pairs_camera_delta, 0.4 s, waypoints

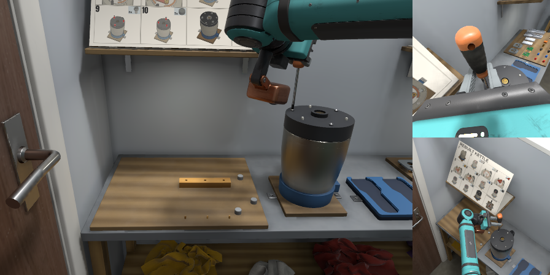R 208 -174 663, 58 11 80, 76 29 -59, 26. Base. Camera 451, 3 -91 -41

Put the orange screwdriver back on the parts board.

position x=-2 y=-10 z=-21 rotation rx=-2.4 ry=+0.4 rz=+2.1 grip=-10 | base forward=+0 left=+0 turn_left=+0.0
